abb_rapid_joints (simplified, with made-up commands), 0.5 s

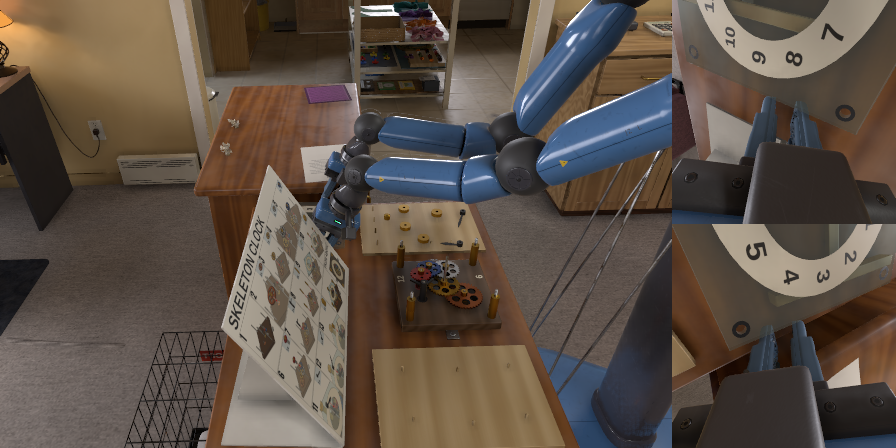R joints 9 20 76 2 -70 -96, 655 -301 22, 45 -3 -89, 89 -5 46, 17. L joints -31 44 35 -15 -56 -57, 684 -91 21, 45 -2 -89, -89 6 -45, 17. Torso joints 684. Base. Camera 644 834 752, 0 -81 -58, -100 2 -2
T_ROB_R: MoveAbsJ [9.4,20.3,76.4,2.5,-69.7,-96.2], v10, fine, tool0;
T_ROB_R: g_MoveTo 17.2;
T_ROB_L: MoveAbsJ [-30.9,44.4,35.2,-14.8,-56.2,-57.1], v10, fine, tool0;
T_ROB_L: g_MoveTo 17.4;
Set_torso [683.7];
Set_base [0.0,0.0,0.0];

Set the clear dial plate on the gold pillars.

T_ROB_R: MoveAbsJ [8.5,20.4,76.1,2.2,-69.5,-95.0], v10, fine, tool0;
T_ROB_R: g_MoveTo 17.1;
T_ROB_L: MoveAbsJ [-31.5,46.0,32.1,-15.1,-54.8,-56.2], v30, fine, tool0;
T_ROB_L: g_MoveTo 17.5;
Set_base [0.0,-0.1,0.0];
